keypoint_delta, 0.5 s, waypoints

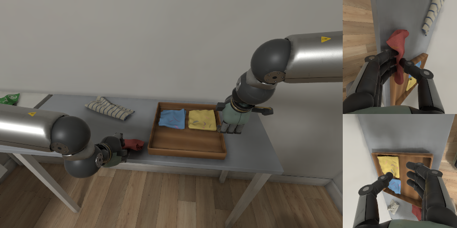R 192 399 426, 4 88 48, -7 48 -88, 30, tips 0 -25 145, 23 22 147, 0 23 147, -23 23 147. L -180 488 382, 7 70 71, 6 -71 70, 1, tips 0 7 143, 23 -10 146, 0 -11 147, -23 -8 147. Base. Camera 553, 0 65 76, 100 0 0

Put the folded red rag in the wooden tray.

R552487484501506494500505483t500500500i500500500m500501500r500500500 L549387569500501498500495505t500493497i500501499m500509497r500500500 B500500500
